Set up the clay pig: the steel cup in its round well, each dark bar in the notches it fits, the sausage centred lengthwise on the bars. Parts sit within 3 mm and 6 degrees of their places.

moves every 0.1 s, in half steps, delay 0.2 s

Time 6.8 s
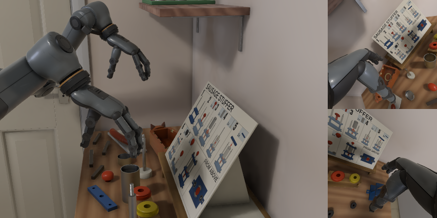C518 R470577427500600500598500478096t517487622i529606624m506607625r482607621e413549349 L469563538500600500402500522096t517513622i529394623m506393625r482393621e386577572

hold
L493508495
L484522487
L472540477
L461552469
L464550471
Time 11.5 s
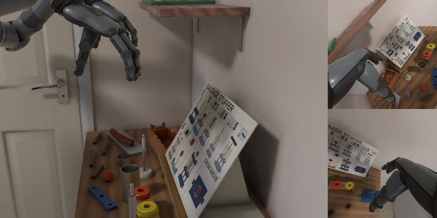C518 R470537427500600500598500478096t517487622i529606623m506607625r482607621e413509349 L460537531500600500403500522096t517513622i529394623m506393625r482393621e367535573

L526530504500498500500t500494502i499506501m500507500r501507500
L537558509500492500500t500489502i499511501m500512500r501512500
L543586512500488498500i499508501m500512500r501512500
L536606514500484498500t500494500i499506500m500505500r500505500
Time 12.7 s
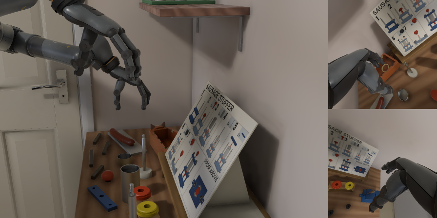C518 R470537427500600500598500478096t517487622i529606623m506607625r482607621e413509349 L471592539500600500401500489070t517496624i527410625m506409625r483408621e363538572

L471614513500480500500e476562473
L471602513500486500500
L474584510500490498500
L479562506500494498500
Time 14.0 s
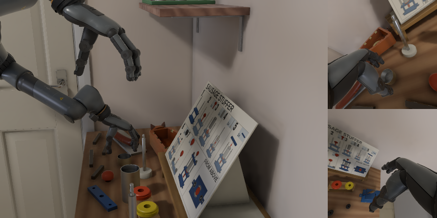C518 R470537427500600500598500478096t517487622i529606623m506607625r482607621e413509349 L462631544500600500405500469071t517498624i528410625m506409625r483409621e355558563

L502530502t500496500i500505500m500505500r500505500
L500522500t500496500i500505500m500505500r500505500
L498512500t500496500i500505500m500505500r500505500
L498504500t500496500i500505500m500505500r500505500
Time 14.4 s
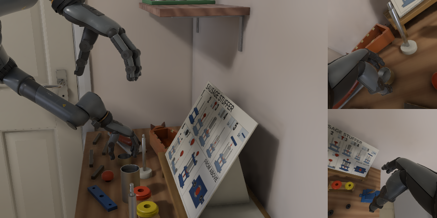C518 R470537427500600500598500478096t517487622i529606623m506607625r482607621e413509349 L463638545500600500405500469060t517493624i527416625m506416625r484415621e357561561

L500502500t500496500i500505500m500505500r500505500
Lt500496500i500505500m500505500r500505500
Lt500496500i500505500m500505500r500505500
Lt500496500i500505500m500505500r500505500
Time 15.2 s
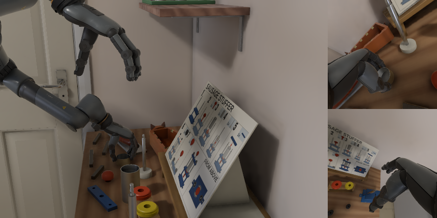C518 R470537427500600500598500478096t517487622i529606623m506607625r482607621e413509349 L463639545500600500405500469044t517487624i526427625m506426625r485428621e357562560

L500496500t501486498i500507499m500503499
L500478498m500504499e502484513
L507458495t501487498i499509498m500507498r500502500
L529436485
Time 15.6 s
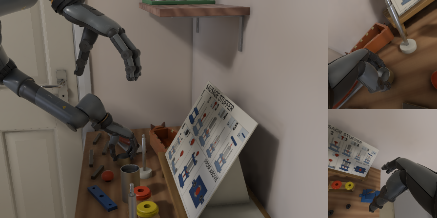C518 R470537427500600500598500478096t517487622i529606623m506607625r482607621e413509349 L463638545500600500405500469042t517484624i526426625m506425625r485431621e357562560

L553422473500504500500
L576426471500518500500
L587442477500532502500
L579460489500550502500e580440532
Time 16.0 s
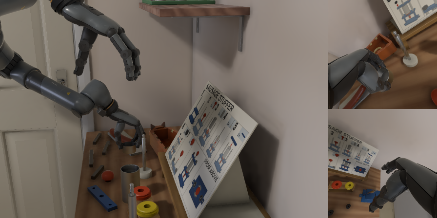C518 R470536427500600500598500478096t517487622i529606623m506607625r482607621e413509349 L471624541500600500404500472041t517484623i526427624m506426624r486433621e362558564

L565474499498564500500e572420531
L552482507498564500500
L541486511498558500500
L532490512498548498500
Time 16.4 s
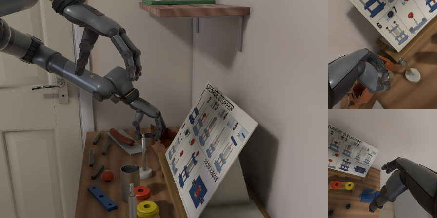C518 R470537427500600500598500478096t517487622i529606623m506607625r482607621e413509349 L488616538499600500401499512041t517484623i526428624m506426624r486433621e380546570

L528494513500540498500
L524496514500538500500
L524496516500538500500
L526496517500542500500
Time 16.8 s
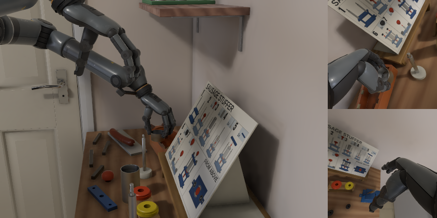C518 R470537427500600500598500478096t517487622i529606623m506607625r482607621e413509349 L495614541500600501411500545041t517484623i526428624m506426624r486433621e392533571

L527498519500544502500
L530500526500548502500t502486498i499507499m500506499
L533502530500552500500
L531504532500546500500
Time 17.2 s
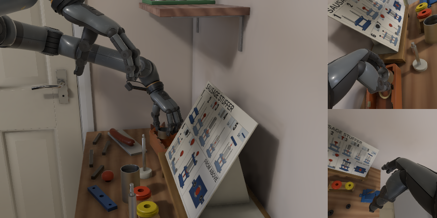C518 R470537427500600500598500478096t517487622i529606623m506607625r482607621e413509349 L501613546499600500429499571041t517484623i526428624m506426624r486433621e399539568

L525508533500538500500
L518512527500524500500
L511514518502512500500
L502510511502504500500
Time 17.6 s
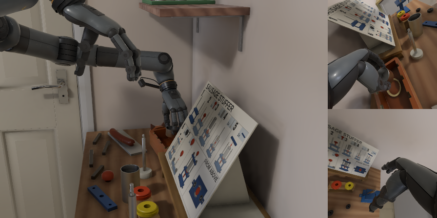C518 R470537427500600500598500478096t517487622i529606623m506607625r482607621e413509349 L507614553500600499455501590041t517484623i526427624m506425625r486433621e414547558

hold
hold
hold
L501512506503500494500
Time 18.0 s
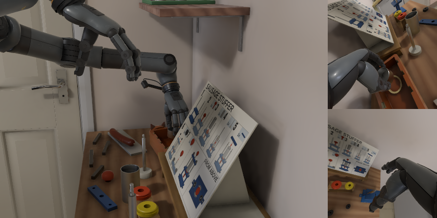C518 R470537427500600500598500478096t517487622i529606623m506607625r482607621e413509349 L508616554500600500458500591041t517484623i526427624m506425625r486433621e419548554

L500528510504500490500
L499540508501500492500
L499544506501500494500
L500542502
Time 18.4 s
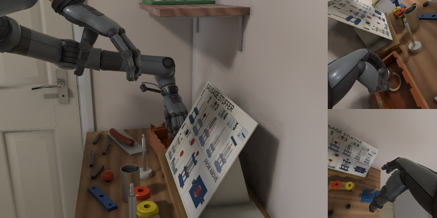C518 R470537427500600500598500478096t517487622i529606623m506607625r482607621e413509349 L509620556504600501458501591041t517484623i526427624m506425625r486433621e418549554

L500534498
L500524498
L498516500
L498512502
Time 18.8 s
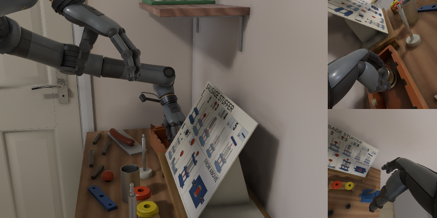C518 R470537427500600500598500478096t517487622i529606623m506607625r482607621e413509349 L509629556506600501458501591041t517484623i526427624m506425625r486433621e420553551

L500508500
hold
hold
hold
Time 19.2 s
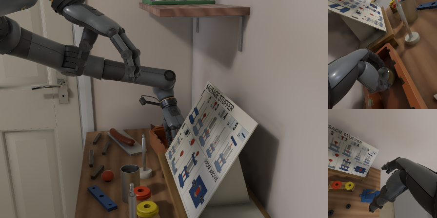C518 R470537427500600500598500478096t517487622i529606623m506607625r482607621e413509349 L508631557506600502458501591041t517484623i526427624m506425625r486433621e422554549

L500500500t500493499i500504499m500503499
L500502502t500501500i500501500m500501500
Li500499500m500499500r500499500
L498498502t500501500i500498500m500498500r500498500
Lt500501500i500497500m500497500r500497500
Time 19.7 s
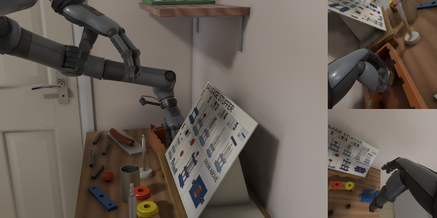C518 R470537427500600500598500478096t517487622i529606623m506607625r482607621e413509349 L509631557506600502458501591043t517486623i526427624m506425625r486433621e422554548

Lt500502500i500497500m500497500r500496500
Lt500507500i501491500m500491500r499489500
L500496500t500507500i501489500m500490500r499484500
L500480500r499487500
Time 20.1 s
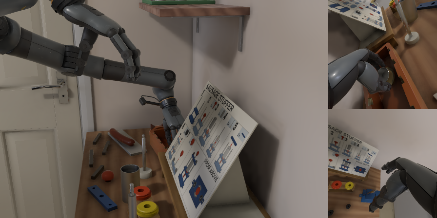C518 R470537427500600500598500478096t517487622i529606623m506607625r482607621e413509349 L508631557506600502458501591048t517487624i526423624m506422625r485429621e422554548

L500462500r499491500
L492452499m500499500
L481450495
L448458487498498500500e424472562
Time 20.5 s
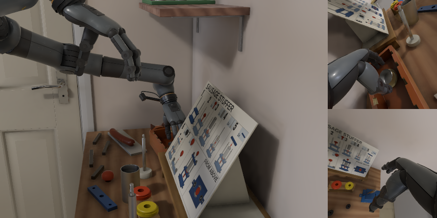C518 R470537427500600500598500478096t517487622i529606623m506607625r482607621e413509349 L508626557506600502458501591064t517493624i527413624m506413625r484414621e420552551

L414468479
L391476483
L384478492498496500500
L394484502498482502500
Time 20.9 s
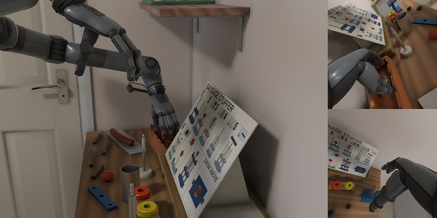C518 R470537427500600500598500478096t517487622i529606623m506607625r482607621e413509349 L495617553506600502458501591065t517494623i527413624m506413625r484413621e404546564

L409492508497468506500e424420525
L420496514497458508500e420440514
L423498523495450507500e413454507
L423502533495444507500e416462502
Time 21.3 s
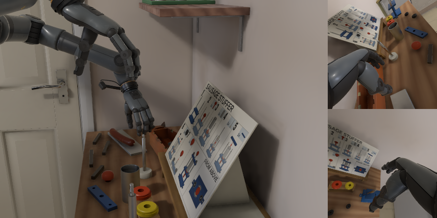C518 R470537427500600500598500479096t517487622i529606623m506607625r482607621e413509349 L473615554504600502443501582065t517494623i527413624m506413625r484413621e382530574

L427506536495442507500e412482495
L430512541493440505500e403506487
L431518547493440505500e402526479
L436530550493444505500e408552470
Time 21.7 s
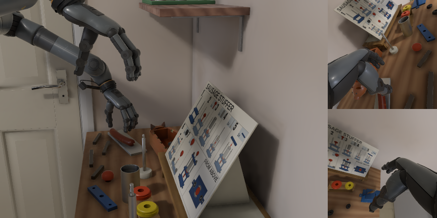C518 R470536427500600500598500478096t517487622i529606623m506607625r482607621e413509349 L457615560499600497414501551065t517494623i527413624m506413625r484413621e363522574

L445544549493448503500e419572462
L462550534496464501500e444576462
L481544517498482500500e471568469
L495528505500492500500e489542482
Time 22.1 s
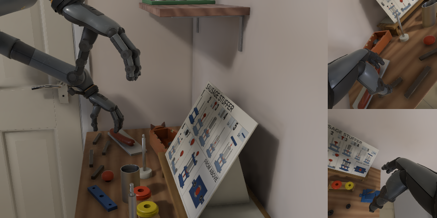C518 R470537427500600500598500478096t517487622i529606623m506607625r482607621e413509349 L444623571499600491401500513065t517494623i527413624m506413625r484413621e343533568

L500512500500498502500e499516494
L500502500
hold
Lt500498500i500502500m500501499r500501500
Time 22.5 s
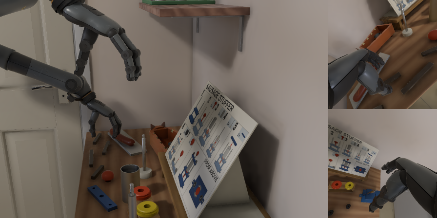C518 R470537427500600500598500478096t517487622i529606623m506607625r482607621e413509349 L443628572499600490400500508065t517494623i527413624m506413625r484413621e339542564

L498500500t500492500i499507500m500507499r501506500
L498502498t500487500i499513500m500512500r501512500
L501504496t500488500i499512500m500512500r501512500
L501504496t500489500i499512500m500512500r501512500
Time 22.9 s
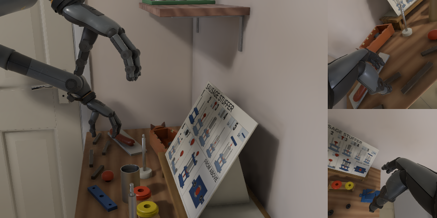C518 R470537427500600500598500478096t517487622i529606623m506607625r482607621e413509349 L442628572499600490400500508057t517490624i527417625m506416624r484416621e339542564

L499504496t500491500i500505500m500505500r500505500
L499504496t500498500i500505500m500505500r500506500
L499502496t500498500m500503500
L499502496i500501500m500501500
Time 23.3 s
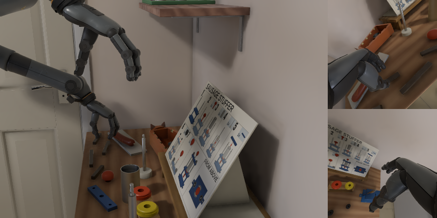C518 R470537427500600500598500478096t517487622i529606623m506607625r482607621e413509349 L442629571499600490400500508031t517477624i526430625m506429624r485428621e339543564

L499504496t500501500
L499506496t500499500i500501500m500501500
L498524498t500494499i500504500m500502500
L498548498t500499500i500499500m500499500
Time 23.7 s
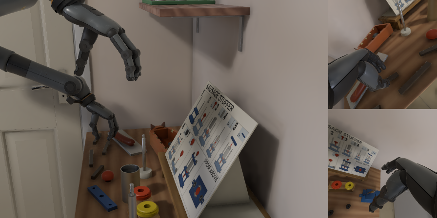C518 R470537427500600500598500478096t517487622i529606623m506607625r482607621e413509349 L442630571499600490400500508030t517477624i526431625m506430624r486432621e339543563

L500556498t500499500i500499500m500501500
L500548500i500499500
L500530500
hold
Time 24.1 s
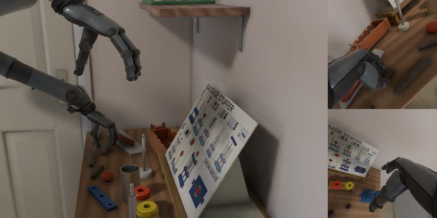C518 R470537427500600500598500478096t517487622i529606623m506607625r482607621e413509349 L442640570499600490400500508027t517475623i525431625m506431624r486432621e341548562

hold
Lm500499501
Lt500499500i500501500m500500501r500502500
Lt500495500i500505500m500504500r500506500
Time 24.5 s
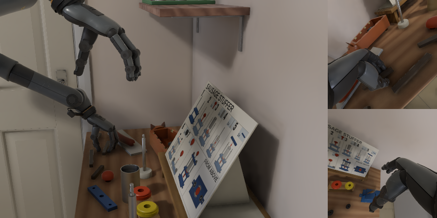C518 R470537427500600500598500478096t517487622i529606623m506607625r482607621e413509349 L442642570499600491400500508026t517475624i525432625m506432624r486432621e342550562

Lm500504500
L498500500500500500500t500496500i500505500m500505500r501506500
Lt500496500i500505500m500504500r501506500
Lt500496500i500505500m500504500r501506500
Lt500496500i500505500m500504500r501506500
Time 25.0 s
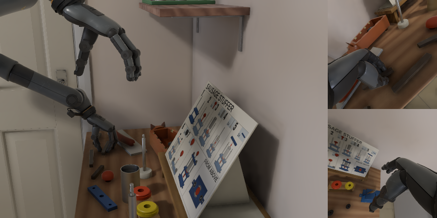C518 R470537427500600500598500478096t517487622i529606623m506607625r482607621e413509349 L442642570499600491400500508016t517470624i525437625m506437624r486438621e342550562

Lt500501500i499505500m500504500r501506499
Lt500501500i500500499m500504501r500501499
Li500499499m500504500
Lm500505500
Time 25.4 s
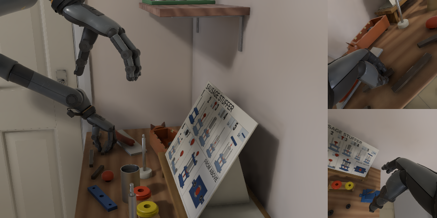C518 R470537427500600500598500478096t517487622i529606623m506607625r482607621e413509349 L442642570499600491400500508011t517469624i524442625m506442624r487444621e342550562

Lt500496499i500501500m500501499
Lt500490497i500505499m500501499
Lt501484495i499508498m500502498r500501500
L502488500t501483495i499509497m500504498
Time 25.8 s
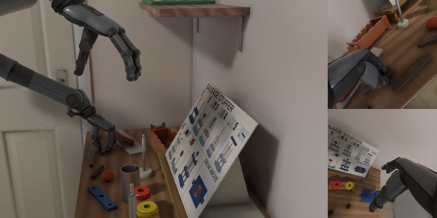C518 R470537427500600500598500478096t517487622i529606623m506607625r482607621e413509349 L442642570499600491400500508011t517470624i525441624m506444625r487443621e342550562

L504468501
L521446498500512500500m500506498r500502499
L546430490502526502500
L574432485503540505500m500506497
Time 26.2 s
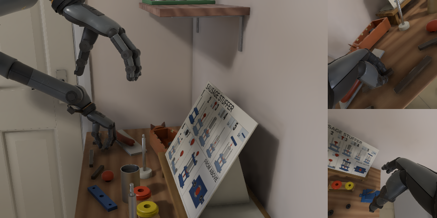C518 R470537427500600500598500478096t517487622i529606623m506607625r482607621e413509349 L443637570499600490400500509008t516467623i525442624m506443625r487443621e341548562

L595444478503550507500
L608458474505560507500
L610468473505564507500
L608474474505562505500
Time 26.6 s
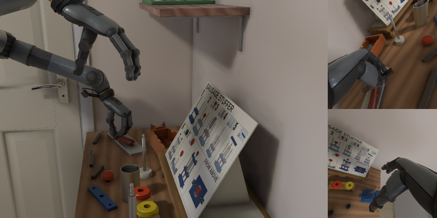C518 R470537427500600500598500478096t517487622i529606623m506607625r482607621e413509349 L463623565492600496412495546008t516467623i525442624m506443624r487444620e363542571

L604480474506560503500
L603486471506556501500
L603490471506552499500
L596496474506542499500
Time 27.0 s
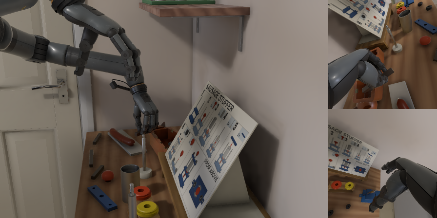C518 R470537427500600500598500478096t517487622i529606623m506607625r482607621e413509349 L482619561489599503437490577008t516467623i525442624m506443624r487444620e386546569

L583502476504532499500
L560508482504520499500t503485496r500501500
L537512488502510498500
L517510495
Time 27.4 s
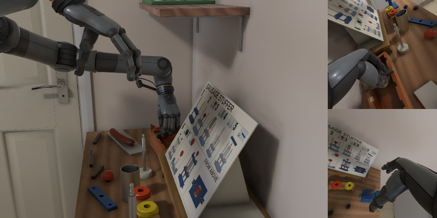C518 R470537427500600500598500478096t517487622i529606623m506607625r482607621e413509349 L501619556490599510462487592008t517467623i525442624m506443624r487444620e414551556

hold
L500500502
hold
hold
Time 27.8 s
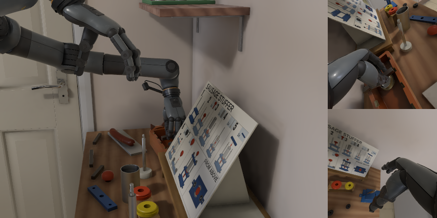C518 R470537427500600500598500478096t517487622i529606623m506607625r482607621e413509349 L505621555491599511464487592008t517467624i525442624m506443624r487444621e421552550

L498502500498500498500
L496504499493502495500
L494504499492502497500
L496504499496500499500
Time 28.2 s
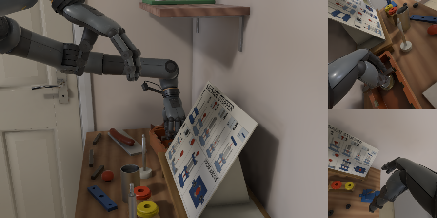C518 R470537427500600500598500478096t517487622i529606623m506607625r482607621e413509349 L504621555492599509464488593008t517467624i525442624m506443624r487444621e420552551

L500506500
L500508498500498500500
L497506493500496500500
L495504491500492502500
